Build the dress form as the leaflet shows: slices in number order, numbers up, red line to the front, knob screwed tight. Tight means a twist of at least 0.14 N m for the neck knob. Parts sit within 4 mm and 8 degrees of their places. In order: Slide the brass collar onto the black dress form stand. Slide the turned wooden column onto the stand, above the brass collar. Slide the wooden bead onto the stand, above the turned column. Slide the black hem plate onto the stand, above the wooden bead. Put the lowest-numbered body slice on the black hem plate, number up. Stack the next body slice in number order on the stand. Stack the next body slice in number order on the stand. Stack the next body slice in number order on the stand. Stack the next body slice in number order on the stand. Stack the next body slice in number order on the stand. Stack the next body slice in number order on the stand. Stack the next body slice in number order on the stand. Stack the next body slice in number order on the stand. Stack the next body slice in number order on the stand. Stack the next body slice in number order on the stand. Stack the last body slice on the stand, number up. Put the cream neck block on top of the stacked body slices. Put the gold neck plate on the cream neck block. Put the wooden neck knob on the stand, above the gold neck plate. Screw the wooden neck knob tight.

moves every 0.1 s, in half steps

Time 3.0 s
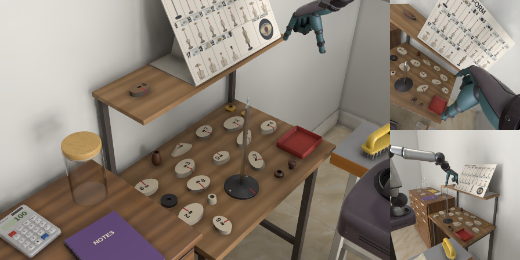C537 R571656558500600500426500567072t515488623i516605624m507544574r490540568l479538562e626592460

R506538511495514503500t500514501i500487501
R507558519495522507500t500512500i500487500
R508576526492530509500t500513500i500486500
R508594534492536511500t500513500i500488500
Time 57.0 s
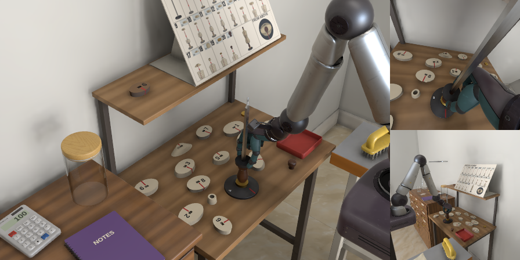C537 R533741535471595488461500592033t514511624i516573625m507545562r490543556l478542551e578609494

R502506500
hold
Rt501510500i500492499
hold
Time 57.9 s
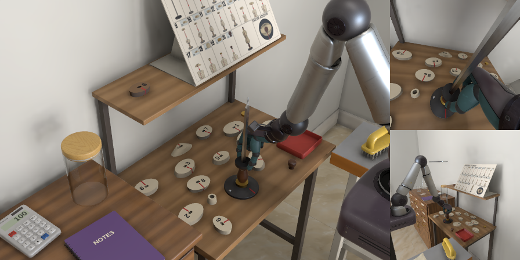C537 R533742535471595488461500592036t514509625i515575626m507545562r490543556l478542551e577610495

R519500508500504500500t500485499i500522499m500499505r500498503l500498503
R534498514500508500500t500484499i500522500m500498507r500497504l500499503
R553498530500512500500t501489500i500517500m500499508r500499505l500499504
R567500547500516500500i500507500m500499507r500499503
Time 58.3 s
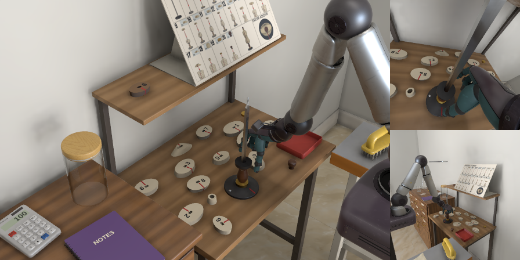C537 R538742537471595489465500594063t514493624i515598626m507544569r490541560l478541554e579609496

R572502574500520500500l501498504
R566506595500524500500t500501500r500500502
R546508614500524500500t500501500r500500502l501499503
R523510622500524500500m500500501r500500502
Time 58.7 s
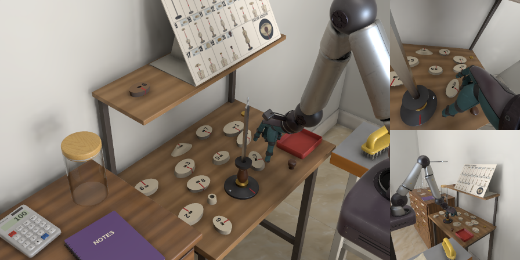C537 R549743552470595493478500597063t515494624i515600626m507543573r490541563l479539558e583611505

R500512626500524500500r500500502l500500502
R481516625500526500500r500500502
R466520620502528500500r500500502
R455524616502530500500
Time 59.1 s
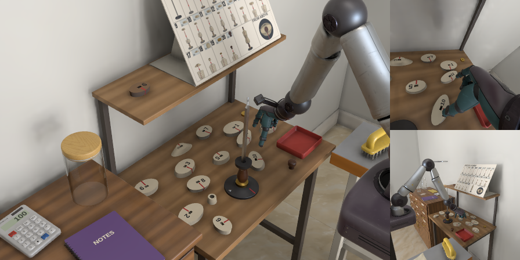C537 R548746575469595497493501600063t515494624i515600626m507543574r490540565l478539560e581618513

R445528610502534500500
R440532605502534500500
R439532591502532500500
R444530575502530500500
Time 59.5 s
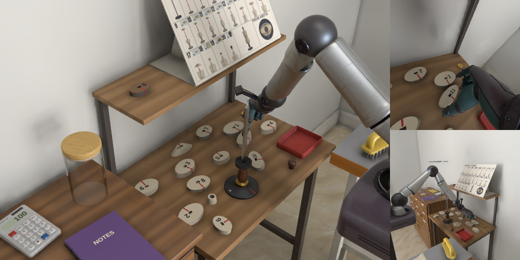C537 R538752594469595503513501599063t515494624i515600626m507543574r490540566l478539560e566632514

R455524557502524500500
R466518541502518500500
R482510523
R492504509500506500500
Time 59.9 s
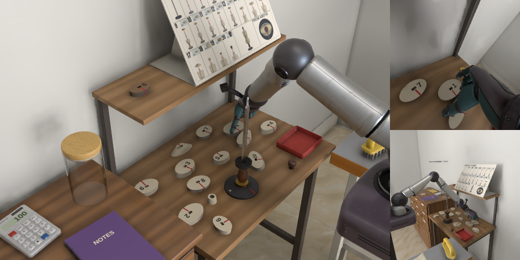C537 R532755603470595507525500597063t515494624i515600626m507543574r490540566l478539560e555644511

hold
hold
hold
R504508511
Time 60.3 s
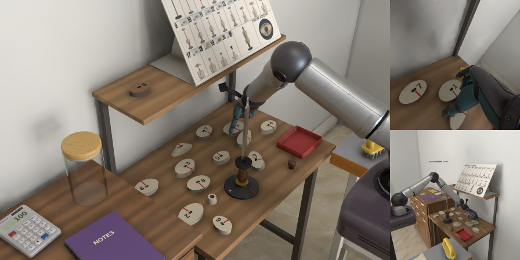C537 R531756603470595508526500597063t515494624i515600626m507543574r490540566l478539560e555645510

R507516519
R508528524
R507532518
R504534511
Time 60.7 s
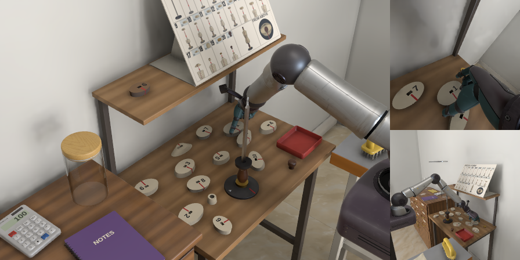C537 R532760607470595508526500597063t515494624i515600626m507543574r490540566l478539560e555649514

R504534503
R502526500502500500500
R502520498
hold
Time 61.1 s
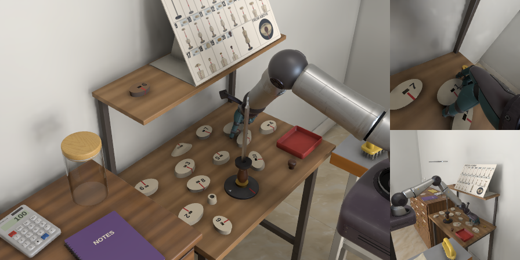C537 R532765607470595508526500597063t515494624i515600626m507543574r490540566l478539560e554653515

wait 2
R502500500
hold
Rt500505500i500496500
hold
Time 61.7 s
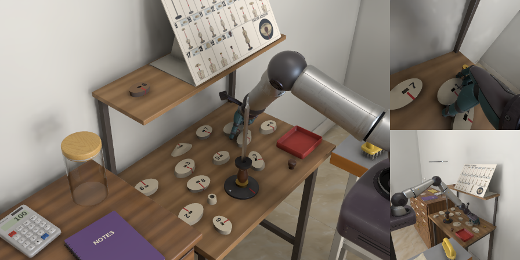C537 R532766607470595508526500597061t515495625i515599626m507543574r490540566l478539560e554654515

Ri500496500
Rt500504500i500496500
Rt500504500i500496500
Rt500504500i500496500
Rt500499500i500501500
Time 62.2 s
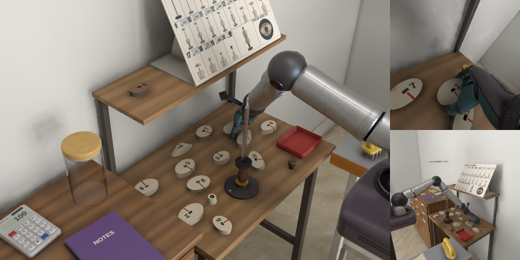C537 R532766607470595508526500597052t515501625i515592626m507543574r490540566l478539560e554654515

Rt500504500i500497500m500500499l501500499
Rt500509501i500492501m500500497r500500497l501500497
Rt500512501i500488501
R502496498m500500497r500500497
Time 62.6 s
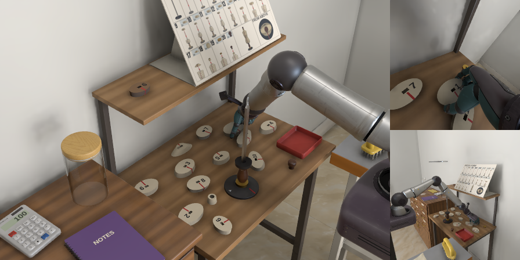C537 R532766607470595508526500597049t515503625i515590626m507543572r490540563l479539557e554654515

R503482492t501512500i501489500m500500497r500500497l501500497
R507466485500498500500m500500497
R514448468t500512500m500500497r500500497
R521438449500496500500m500500497r500500497l500500498
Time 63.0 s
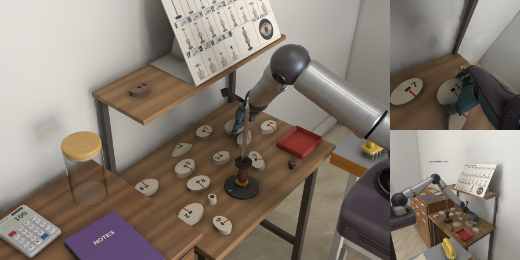C537 R534760604470595508525500597048t515503625i515590626m507543568r490540560l480539554e555649513

R529430428500494500500
R536426413500492500500m500500497r500501497l500501498
R535422407500492500500
R531418406498492500500
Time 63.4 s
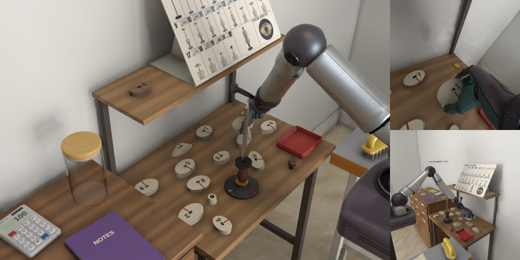C537 R539747589470595507521499598048t515503625i516590625m507543565r491541557l479540552e560632505

R526412411498494500500m500501498r499501499l500501499
R521404418498494500500
R511394429
R503388438m500501499r500502499l500501499
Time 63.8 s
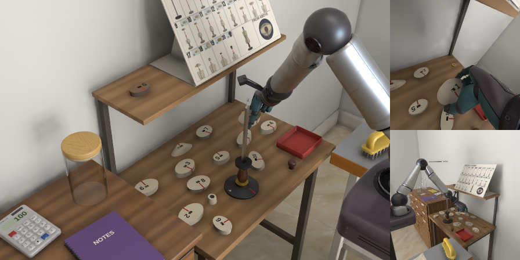C537 R542729575470595506518500598049t515503625i516590625m507544563r490542557l479541551e567616490

R496382446500498500500
R490380453
R487378459e551456408
R485378459
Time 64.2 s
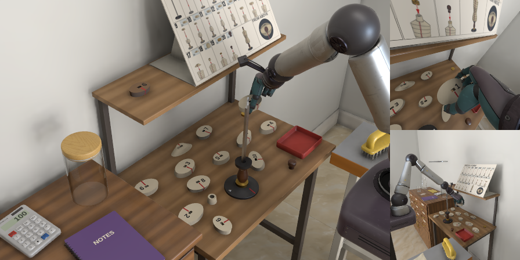C537 R540708566469595506517499599049t515503625i516590625m507545562r490543556l478542551e574606472

R483376458
R482378454
R483382448498502500500
R485390436
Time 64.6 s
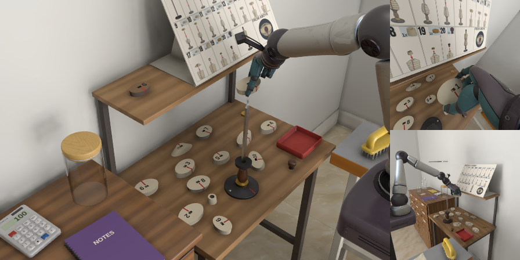C537 R536688558470595505517500598049t515503625i516590625m507545562r490543556l478542551e585601458

R488404421500504500500
R489422406500504500500
R493454403500504500500
R496482410
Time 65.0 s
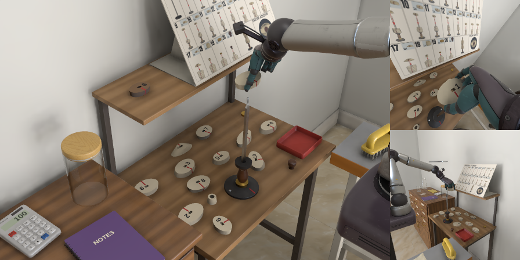C537 R534676544470595506519500598049t515503625i516590625m507545562r490543556l478542551e595599445

R499504429500502500500
R499514449500502500500
R501512472
R502506488
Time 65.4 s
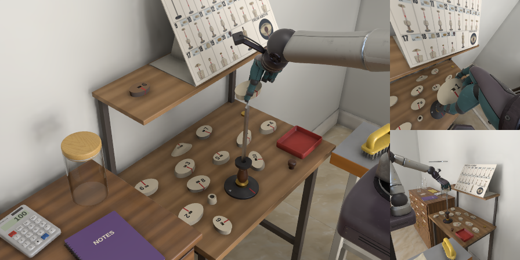C537 R533678533470595507521500598049t515503625i516590625m507545562r490543556l478542551e598601437

hold
Rt502511500i500490501
hold
R502500500
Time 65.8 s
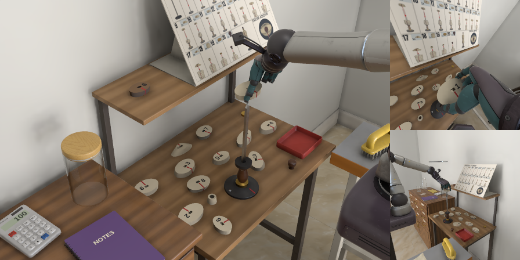C537 R533678533470595507521500598049t516503625i515590626m507545562r490543556l478542551e598601436

R502506500498496500500
R502514502498494500500t499511500
R504520503
R504524503
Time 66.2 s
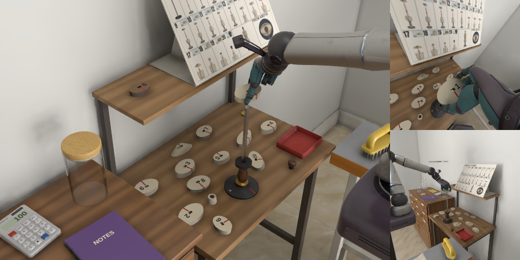C537 R533680533470595505518501598050t516503625i515590626m507545562r490543556l478542551e598600438

R504528501
R502532500
R502536500
R502542500
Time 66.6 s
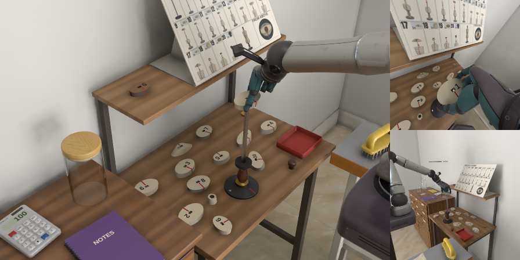C537 R533687533470595505518501598050t515503625i515590626m507545562r490543556l478542551e595601438

R504554501
R504568501
R504586501
R502600500
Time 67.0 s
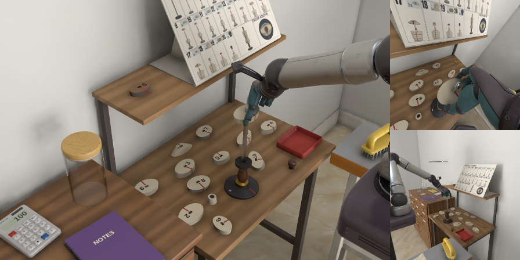C537 R533700533470595505518501598049t515503625i515590626m507545562r490543556l478542551e587604439

R502602500
R502598500
R504592501
R504592501
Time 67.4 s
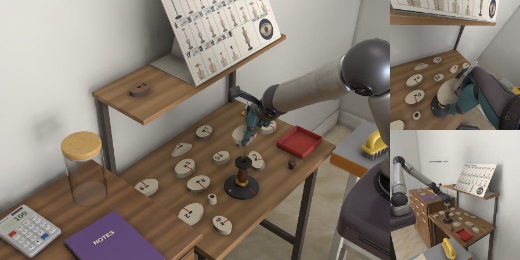C537 R533717533470595505518501598049t515503624i515590626m507545562r490543556l478542551e575610442

R504592501
R504590501
R504582501
R504572501
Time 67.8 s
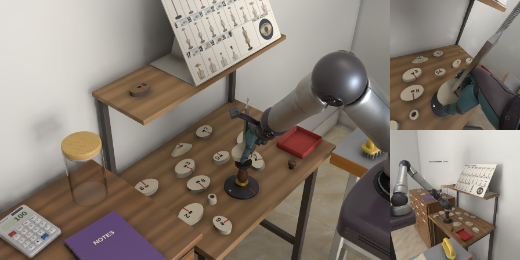C537 R533733534470595505518501598049t515503624i515590626m507545562r490543556l478542551e563618446

R502552500
R502534498
R502516498
hold
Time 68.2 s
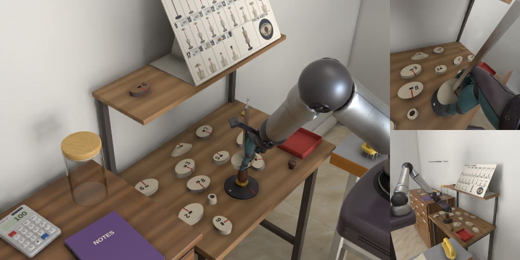C537 R533739533470595505518501598049t515503624i515590626m507545562r490543556l478542551e558623448

hold
R504500501t500508500i500492500
Rt500503500i500497500
R506500501t500499500i500501500
R508500499t500497500i500504500
R520494502500496500500t500495500i500505500
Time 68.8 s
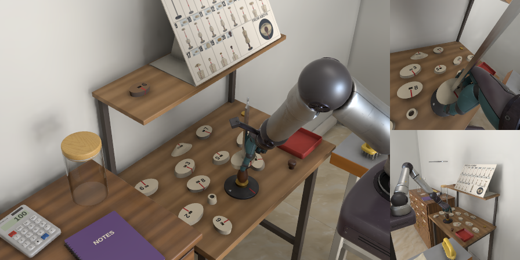C537 R534739533470595505518501598053t515501624i515593626m507545562r490543556l478542551e558623448

R536488502500490500500t500493500i500507500m500499505r500498504l500498504
R560490495500482500500t500495500i500504500m500498507l500499503
R577500477500476500500m500498508r500498507l501498506
R578518451500466500500m500500506r500500504l500499503e517476540
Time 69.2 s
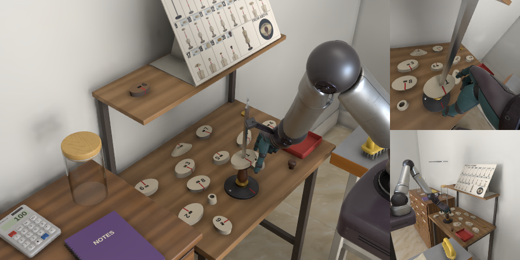C537 R542738532470595502509501600061t515495624i515598626m507543569r490541560l478540554e562617454

R566534429500458502500m500500505r500500504l500500502e497498528
R538542415500454502500r500500502l500500502e479518513
R511542415500454502500i500501500r500500502e470530499
R484534420500454500500r500500502e472530487
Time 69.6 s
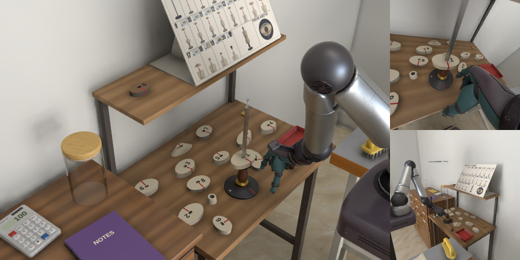C537 R550746517470595494479500598061t515495624i515599626m507543574r490541565l478539558e560619457

R463528426500454500500l500500502e479526482
R445522433498454500500r500499501e487518483
R432518439498452500500l501500501
R424512450500452502500
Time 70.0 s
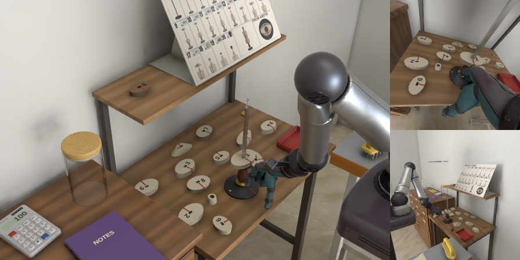C537 R539750505474595485452501588061t515495624i515599626m507543574r490540566l479539559e557622454

R418510457500454502500
R417508465500454502500
R418506473500454500500
R420506483500454500500e490506535
